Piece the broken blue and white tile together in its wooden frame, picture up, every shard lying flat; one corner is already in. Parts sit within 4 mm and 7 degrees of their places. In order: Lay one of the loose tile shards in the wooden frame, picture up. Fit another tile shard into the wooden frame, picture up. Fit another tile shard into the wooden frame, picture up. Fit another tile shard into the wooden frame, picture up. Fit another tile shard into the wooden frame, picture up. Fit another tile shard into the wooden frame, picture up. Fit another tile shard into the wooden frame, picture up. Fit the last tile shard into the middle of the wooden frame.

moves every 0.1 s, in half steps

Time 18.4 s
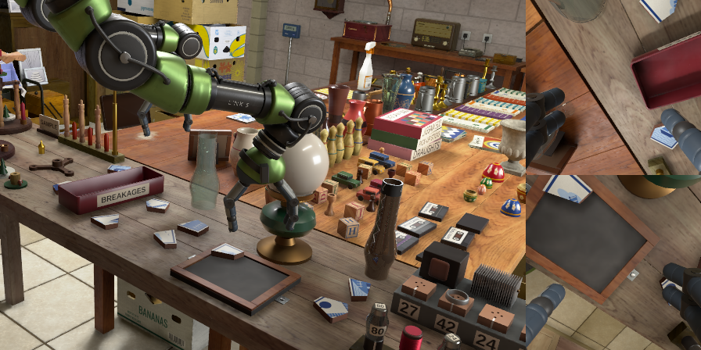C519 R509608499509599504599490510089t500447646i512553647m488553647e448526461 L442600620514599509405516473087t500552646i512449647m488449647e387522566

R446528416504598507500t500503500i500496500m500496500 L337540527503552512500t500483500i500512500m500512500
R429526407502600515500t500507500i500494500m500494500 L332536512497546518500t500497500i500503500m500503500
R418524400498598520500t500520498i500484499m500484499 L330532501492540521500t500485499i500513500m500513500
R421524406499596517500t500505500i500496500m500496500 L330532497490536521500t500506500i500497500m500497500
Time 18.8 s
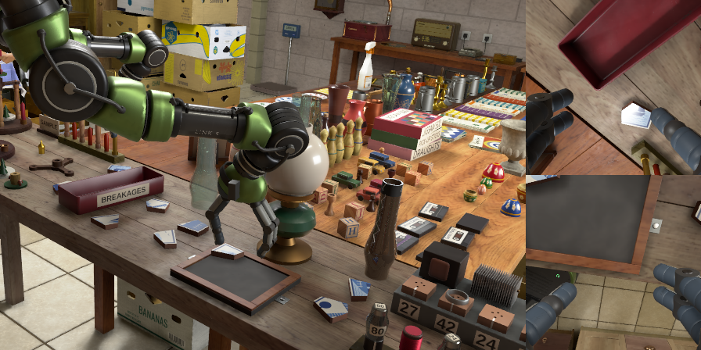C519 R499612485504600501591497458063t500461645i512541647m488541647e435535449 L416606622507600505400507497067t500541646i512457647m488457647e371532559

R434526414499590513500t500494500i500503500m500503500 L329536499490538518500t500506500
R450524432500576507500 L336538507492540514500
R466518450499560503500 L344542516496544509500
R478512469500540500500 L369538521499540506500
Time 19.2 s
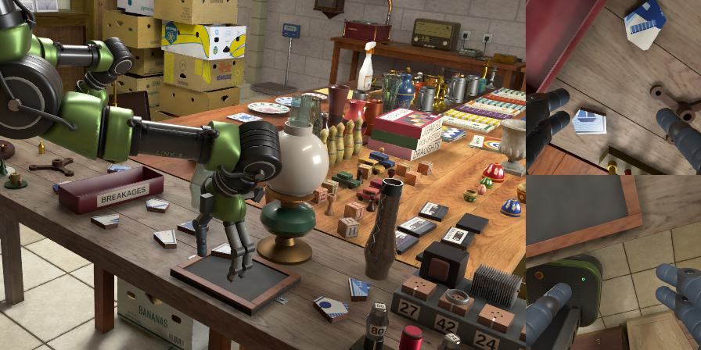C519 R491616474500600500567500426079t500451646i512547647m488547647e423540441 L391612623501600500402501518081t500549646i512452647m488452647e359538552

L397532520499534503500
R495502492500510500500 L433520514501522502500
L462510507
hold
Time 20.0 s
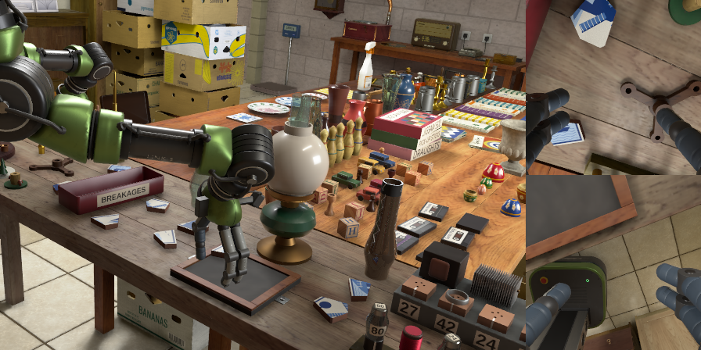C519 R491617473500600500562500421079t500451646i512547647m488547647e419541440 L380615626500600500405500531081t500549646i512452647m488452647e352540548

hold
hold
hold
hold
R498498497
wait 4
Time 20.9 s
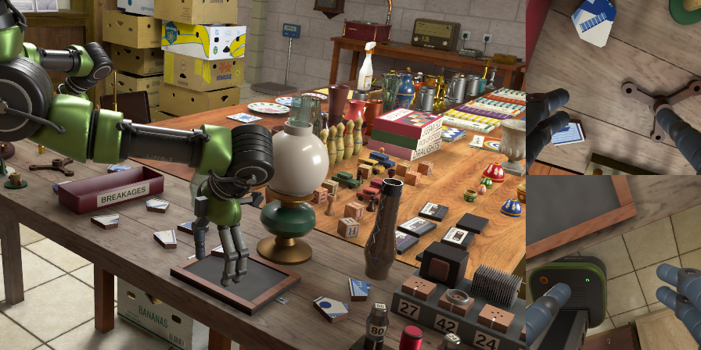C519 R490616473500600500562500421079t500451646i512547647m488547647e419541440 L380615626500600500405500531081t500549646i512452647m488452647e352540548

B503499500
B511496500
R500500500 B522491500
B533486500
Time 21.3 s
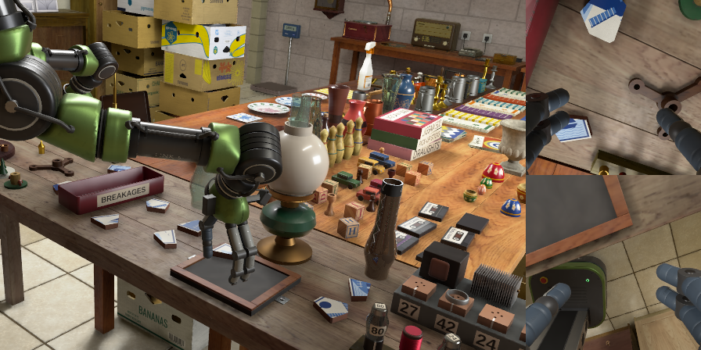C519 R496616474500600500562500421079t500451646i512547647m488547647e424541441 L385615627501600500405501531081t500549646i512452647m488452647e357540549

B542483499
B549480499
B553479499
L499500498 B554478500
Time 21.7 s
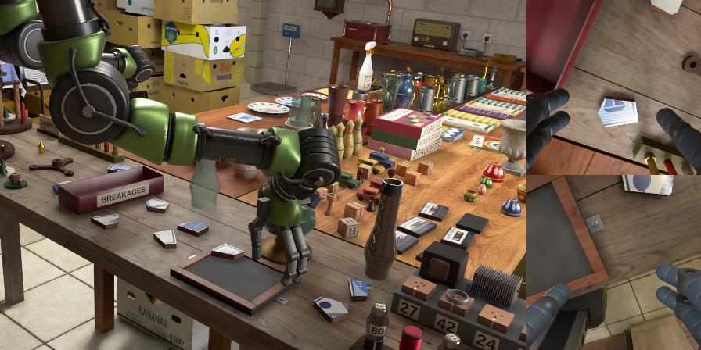C519 R519617478500600500562500421079t500451646i512547647m488547647e445541445 L409615631500600500405500531081t500549646i512452647m488452647e378540553

B552479500
B548480499
B542483499
B534486499
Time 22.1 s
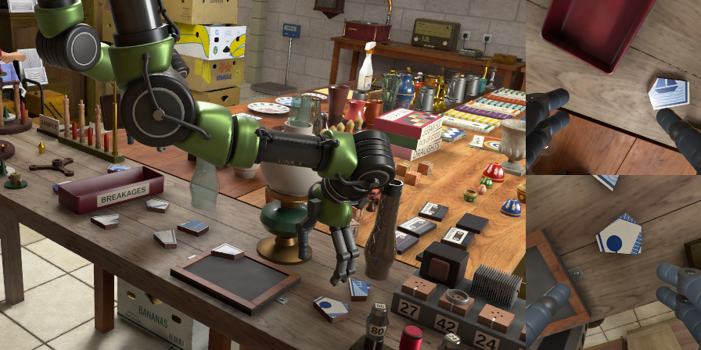C519 R540617482499600500562500421079t500451646i512547647m488547647e466541448 L430615635500600500405500532081t500549646i512452647m488452647e400540557

B524490500
B513495500
hold
hold
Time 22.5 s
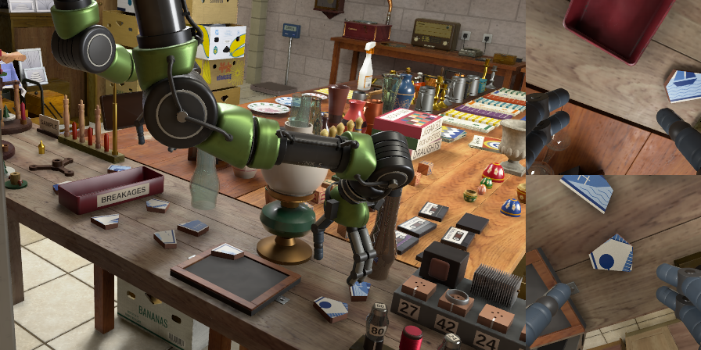C519 R545617482500600500561500421079t500451646i512547647m488547647e473541450 L435615636500600500405500532081t500549646i512452647m488452647e407541558

hold
hold
hold
hold
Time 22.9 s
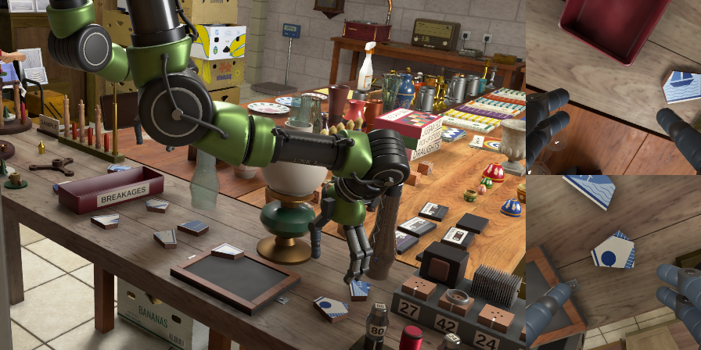C519 R544616483500600500561500421079t500451646i512547647m488547647e473541450 L434615636500600500405500532081t500549646i512452647m488452647e407540558

hold
hold
hold
L477506505500494500500
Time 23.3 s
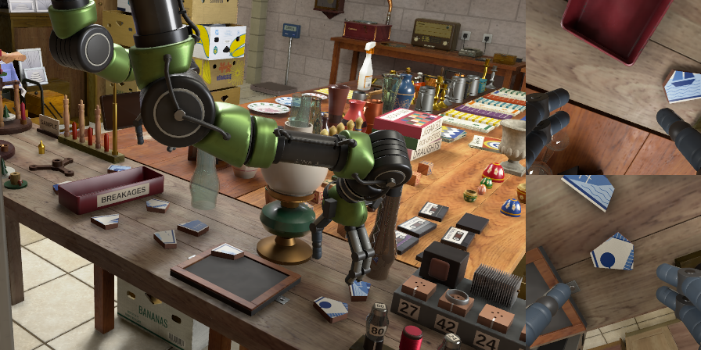C519 R545617482500600500561500421079t500451646i512547647m488547647e473541450 L434615636500600500405500532081t500549646i512452647m488452647e407540558

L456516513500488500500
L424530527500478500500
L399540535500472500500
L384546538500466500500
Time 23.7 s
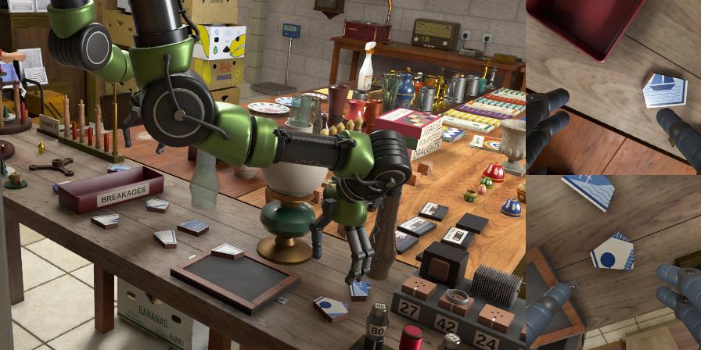C519 R545617483500600500561500421079t500451646i512547647m488547647e473541450 L423620640500600500402500521081t500549646i512452647m488452647e405540560

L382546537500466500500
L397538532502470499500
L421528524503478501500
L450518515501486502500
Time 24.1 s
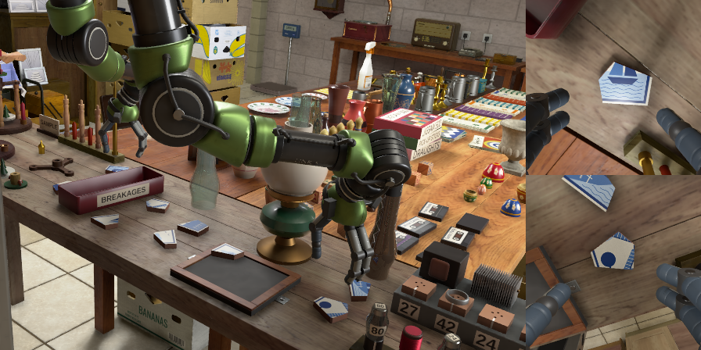C519 R545616483500600500561500421079t500451646i512547647m488547647e473541450 L408626645501600500400501506081t500549646i512452647m488452647e403539566

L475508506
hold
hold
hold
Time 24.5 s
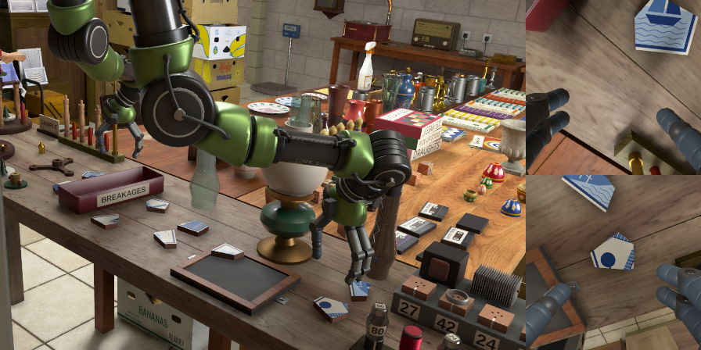C519 R545617483500600500561500421079t500451646i512547647m488547647e473541450 L406627646500600500400500503081t500549646i512452647m488452647e403538568

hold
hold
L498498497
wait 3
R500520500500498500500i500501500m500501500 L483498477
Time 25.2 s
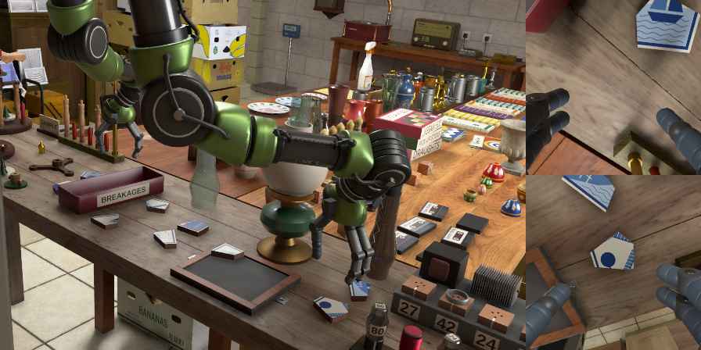C519 R545617483500600500561500421079t500451646i512547647m488547647e473541450 L406627645500600500400500503081t500549646i512452647m488452647e402538567

R499542503500494500500 L468498454502498499500t500497500i500502500m500502500
R499556503500492500500 L446500423502496499500t500501500i500499500m500499500
R499556503502492499500 L433498405502494499500t500497500i500503500m500503500
R497540499 L434498407500494500500t500501500i500500499m500500499
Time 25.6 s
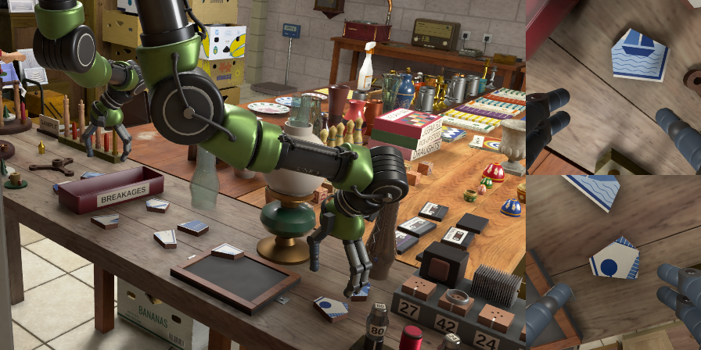C519 R545625483500600500564500423080t500451646i512548647m488548647e476541451 L398627634501600500400501501078t500548646i512453647m488453647e399542556

R499522498 L445498421
L465498449i500499500m500499500
L480500472
hold
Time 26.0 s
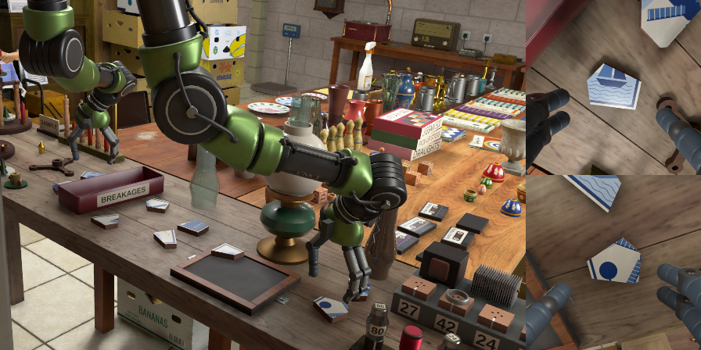C519 R545627483500600500565500424080t500451646i512548647m488548647e478540451 L393627626500600500400500500080t500549646i512452647m488452647e396543546

hold
hold
hold
L499518498
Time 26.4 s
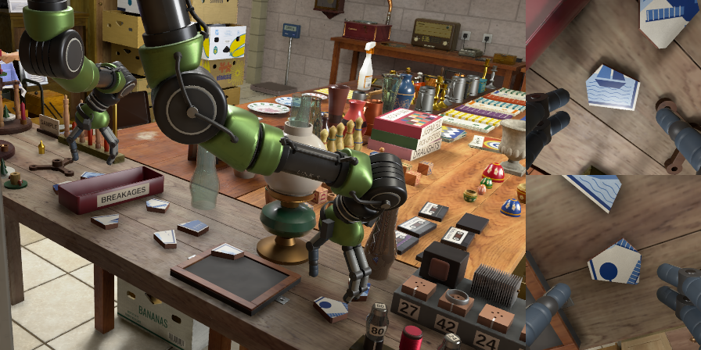C519 R545627483500600500565500424080t500451646i512548647m488548647e477540451 L393627626500600500400500500080t500549646i512452647m488452647e396543545

L499538498
L499554498
L499558498t500498500i500502500m500502500
L500550500i500503500m500503500
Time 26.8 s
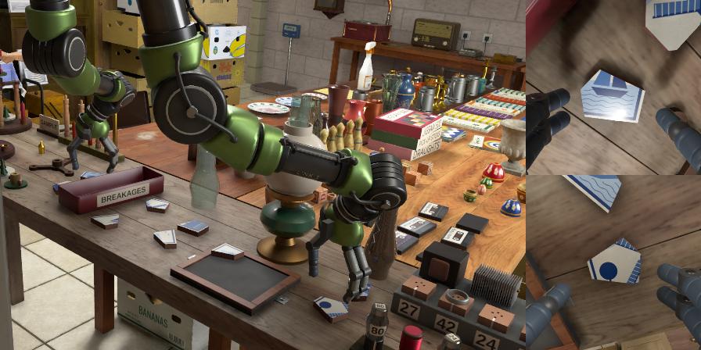C519 R545627483500600500565500424080t500451646i512548647m488548647e477540451 L393635626500600500400500500079t500548646i512453647m488453647e396543548

L499540498i500502500m500502500
L499524498t500497500i500503500m500503500
Lt500500499i500499500m500499500
Li500499500m500499500
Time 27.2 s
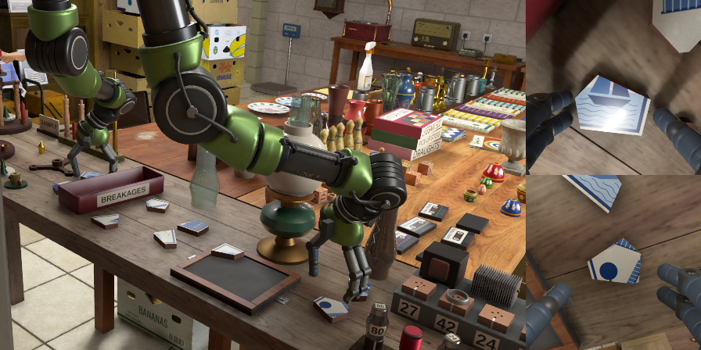C519 R545627483500600500565500424080t500451646i512548647m488548647e477540451 L393639626500600500400500500075t500546646i512454647m488454647e397542551

Lt500497500i500504500m500504500
Lt500495500
Lt500495500i500505500m500505500
Lt500495500i500505500m500505500
Lt500495500i500505500m500505500
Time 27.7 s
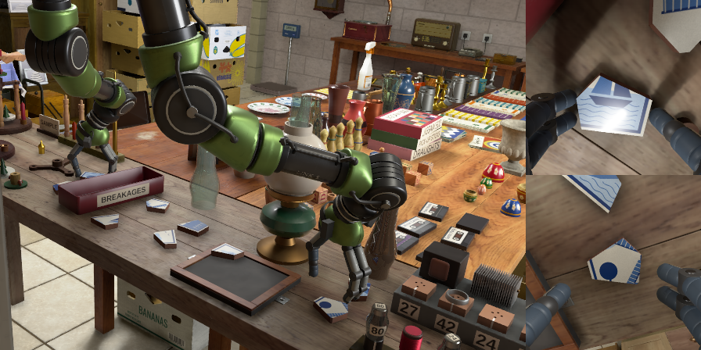C519 R545627483500600500565500424080t500451646i512548647m488548647e477540451 L393639626500600500400500500065t500542645i512459647m488459647e397542551

Lt500495500i500505500m500505500
Lt500501500i500500499m500505500
Lt500501500m500505500
Lt500499500i500501500m500501500
Lt500493499i500504500m500502499
Lt500488499i500507500m500505499
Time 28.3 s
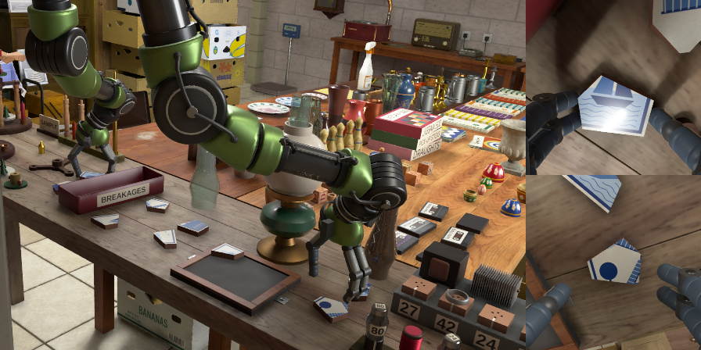C519 R545627483500600500565500424080t500451646i512548647m488548647e477540451 L393639626500600500400500500060t500539645i512461646m488464647e397542551

Lt500487498i500509499m500508499
hold
Li500511499m500510499
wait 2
L499476498
L499452498
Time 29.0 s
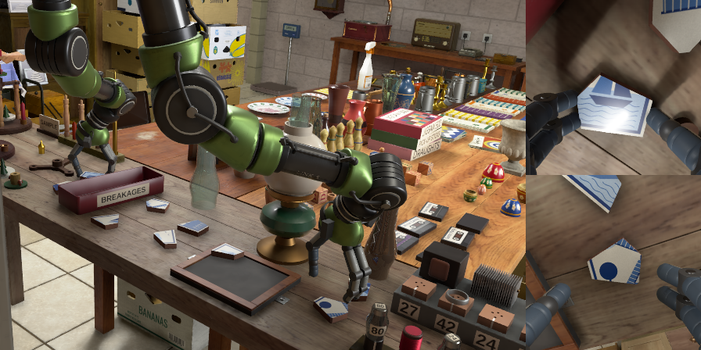C519 R545627483500600500565500424080t500451646i512548647m488548647e477540451 L393638626500600500400500500059t500538645i512461646m488464647e397543550

L503414493500496500500
L512386481500490500500
L531376452500476500500
L553384424502460499500
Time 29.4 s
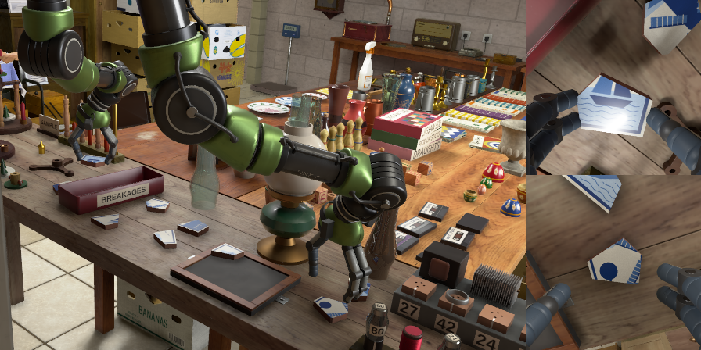C519 R545627483500600500565500424080t500451646i512548647m488548647e477540451 L394624624500600501400500495059t500538645i512461646m488464647e396543543

L584416404507446493500
L609450400516438485500
L633478406524434475500
L644494413528430466500
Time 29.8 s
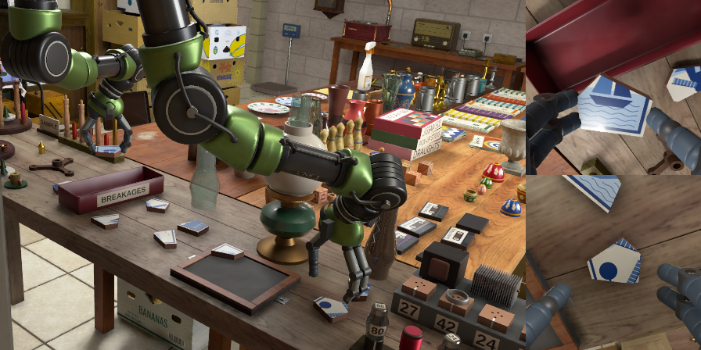C519 R545627483500600500565500424080t500451646i512548647m488548647e477540451 L410613610505599509406507467059t500538645i512461646m488464647e392543532

L646498410523426462500
L642500398512420459500
L628496381498416463500
L610494364485416469500
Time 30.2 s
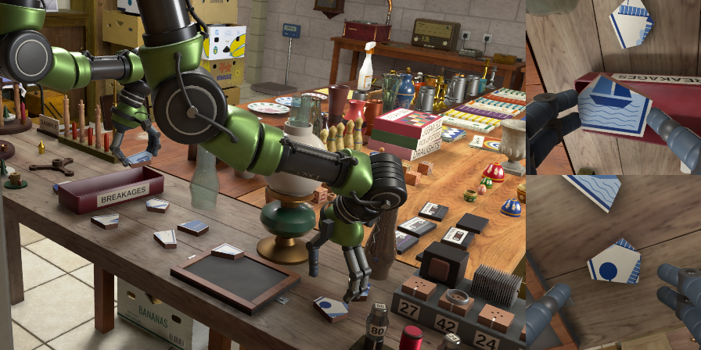C519 R545627483500600500565500424080t500451646i512548647m488548647e477540451 L433613596517596524430529435058t500538645i512461646m488464647e385542525

L589490349473420479500
L568488338465426489500
L547486331459434502500
L530482327458442512500
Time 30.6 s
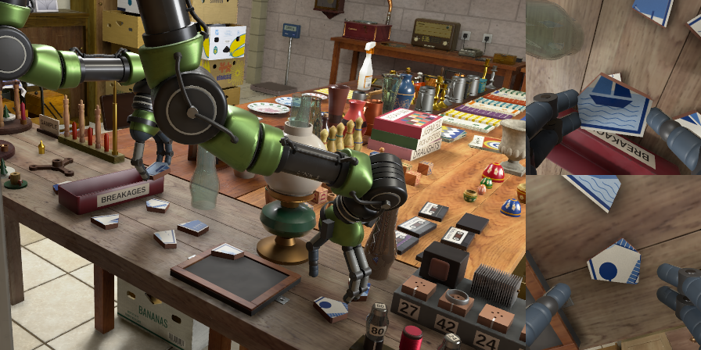C519 R545627483500600500565500424080t500451646i512548647m488548647e478540451 L445611573516597518465522409058t500538645i512461646m488464647e377541524

L520480326462448519500
L519480329467448523500
L537482334477442517500
L560486341486434511500
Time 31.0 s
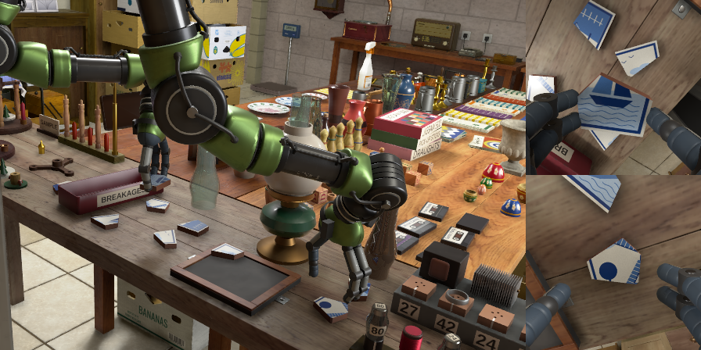C519 R545627483500600500565500424080t500451646i512548647m488548647e478540451 L450608547503600504491504401058t500538645i512461646m488464647e371540528

L578490344492428505500
L591490345493424500500
L596494345494422499500
L599498347495422496500
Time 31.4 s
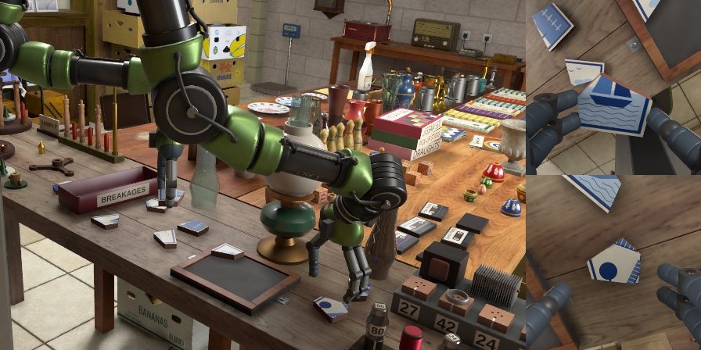C519 R545627483500600500565500424080t500451646i512548647m488548647e478540451 L463607524499600503529503404058t500538645i512461646m488464647e372541538

L607512354495424496500
L615528363495428496500
L622552378495434496500
L623572396495440496500
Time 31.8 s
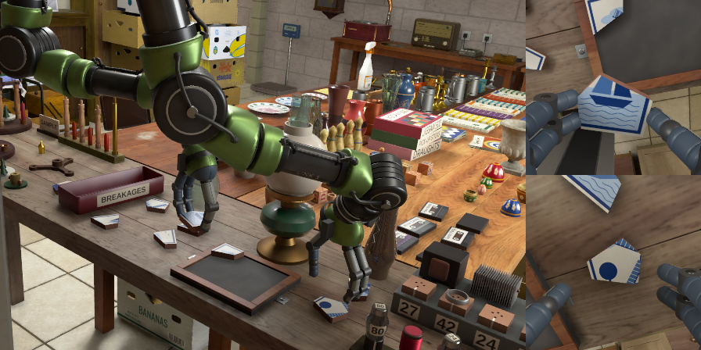C519 R545627483500600500565500424080t500451646i512548647m488548647e478540451 L480611504499600502563502422058t500538645i512461646m488464647e387543541

L621588418498448497500
L613594435498456497500
L594584454498466497500
L571566467498474497500
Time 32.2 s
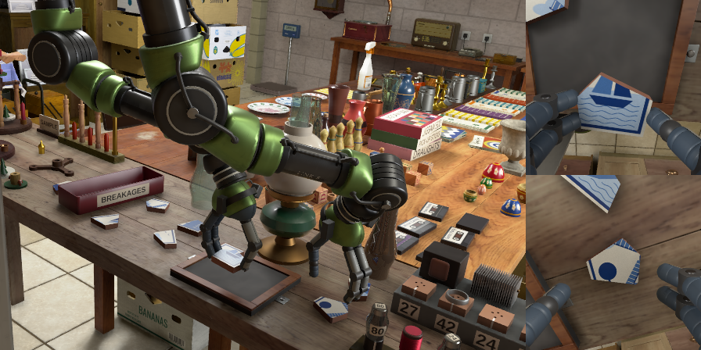C519 R545627483500600500565500424080t500451646i512548647m488548647e477540451 L498625492499600501580501441058t500538645i512461646m488464647e407542533

L543542482
hold
hold
hold
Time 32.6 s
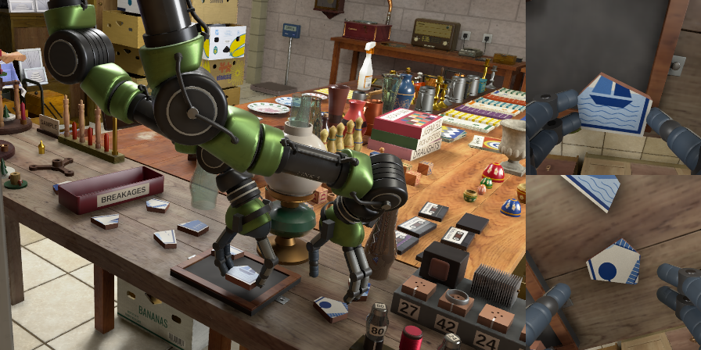C519 R545627483500600500565500424080t500451646i512548647m488548647e477540451 L503630490500600500584500446058t500538645i512461646m488464647e414541530

hold
L499498498
L500500500
L502504499503500501500
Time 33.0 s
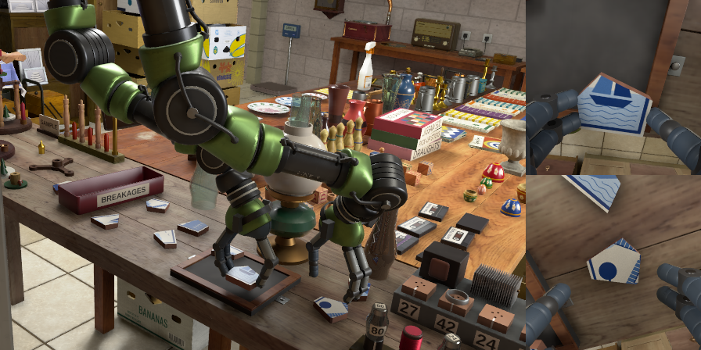C519 R545627483500600500565500424080t500451646i512548647m488548647e477540451 L504630490500600500584500446058t500538645i512461646m488464647e415541530

L500512500
L500518500
L500522500501500502500
L498520501
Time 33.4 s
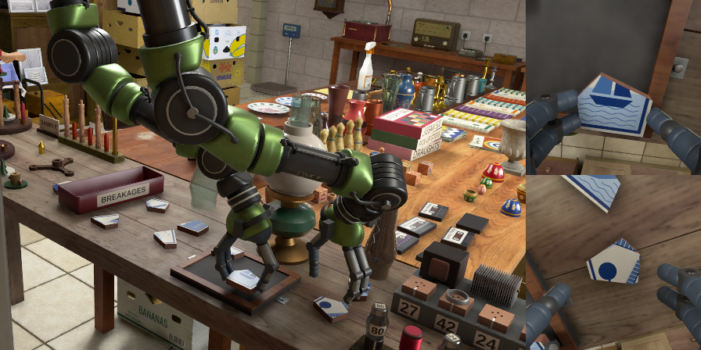C519 R545627483500600500565500424080t500451646i512548647m488548647e477540451 L504633490500600501584501446058t500538645i512461646m488464647e417540529

L498518501
L498512497
L498506494
hold
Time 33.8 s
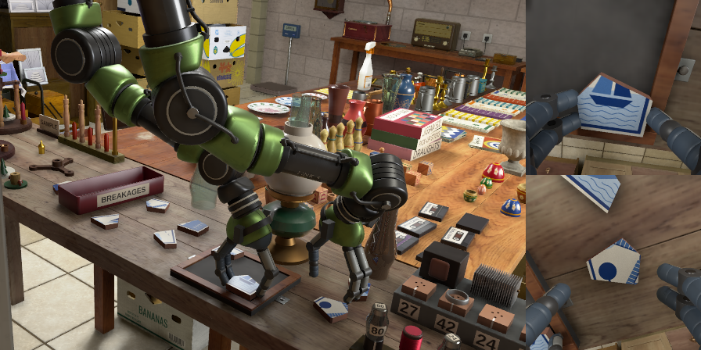C519 R545627483500600500565500424080t500451646i512548647m488548647e477540451 L504635490499600501584501446058t500538645i512461646m488464647e419540528

L500500496t500492499i500508499m500507499
Lt500497500i500503500m500502500
Lt500501500i500499500m500499500
Lt500502500i500498500m500498500
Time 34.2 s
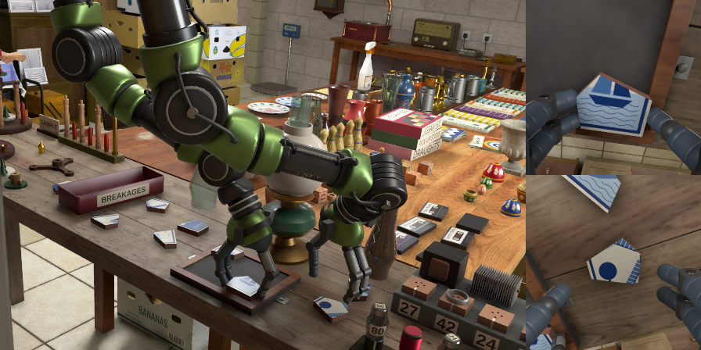C519 R545627483500600500565500424080t500451646i512548647m488548647e477540451 L504635489499600501584501446061t500539645i512459647m488463647e419539528

Lt500504500i500497500m500497500
Lt500504500i500497500m500497500
Lm500497500
Li500499500m500496500
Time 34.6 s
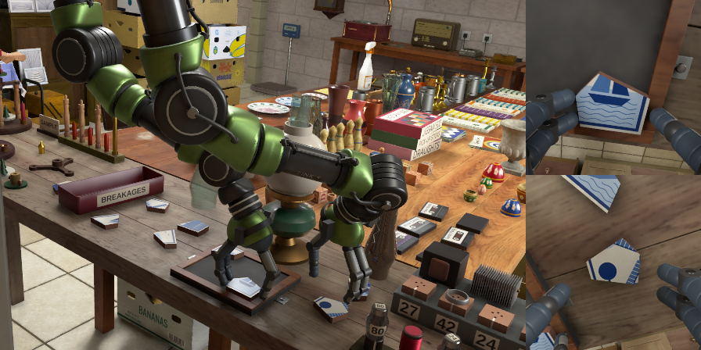C519 R545627483500600500565500424080t500451646i512548647m488548647e477540451 L504635489499600501584501446068t500543645i512457647m488459647e419539528

Li500501500m500497500
Li500501500
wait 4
L497498502
L495498503
hold
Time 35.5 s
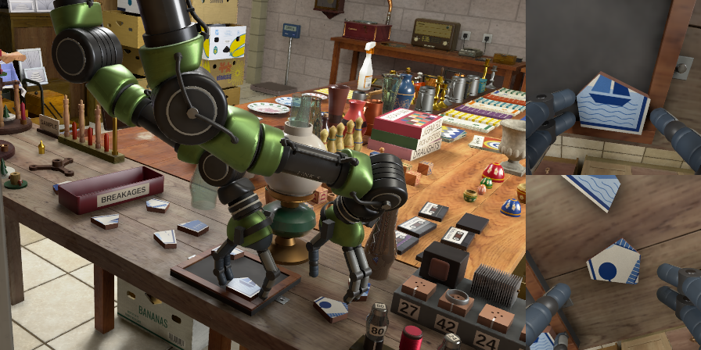C519 R545627483500600500565500424080t500451646i512548647m488548647e477540451 L504635489499600501584501446069t500543645i512457647m488457647e419540528

hold
hold
hold
L498478501
L496460505
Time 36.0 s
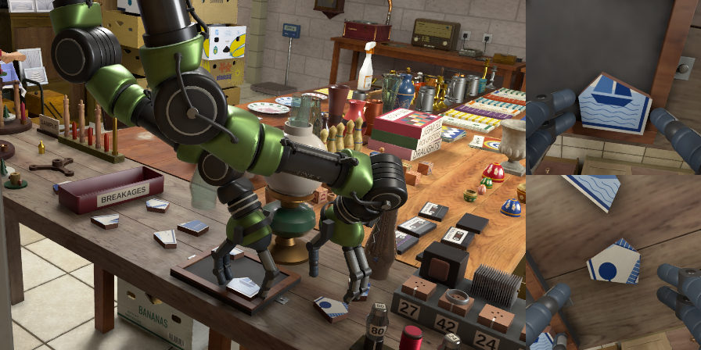C519 R545627483500600500565500424080t500451646i512548647m488548647e477540451 L504635489499600501584501446069t500543645i512457647m488457647e418540528

L481442526499504498500
L460438553499508498500
L435452588499512498500
L421470614499514498500
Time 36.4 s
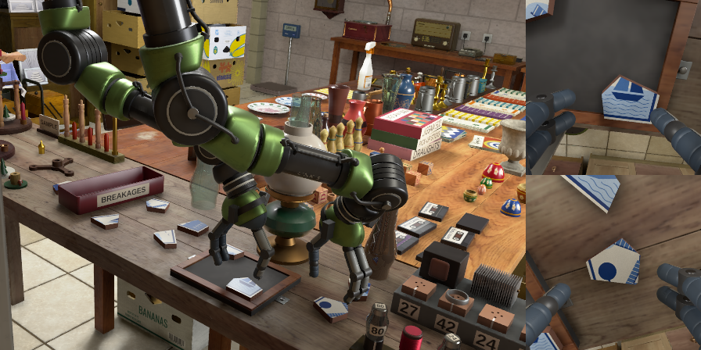C519 R545627483500600501565500424080t500451646i512548647m488548647e477540451 L500626496500600501583500444069t500543645i512457647m488457647e408542534

L410490631500516500500
L409502636500516500500
L412508641500514500500
L418508644500512500500
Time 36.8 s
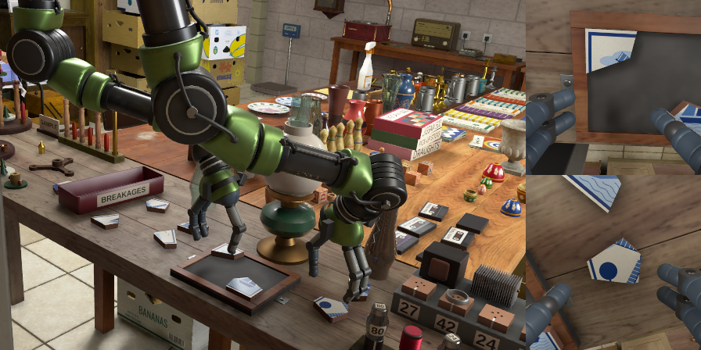C519 R545627483500600500565500424080t500451646i512548647m488548647e477540451 L486625516500600500578500437069t500543645i512457647m488457647e391543539

L426508649
L437506651
L449504651
L460502646503498501500
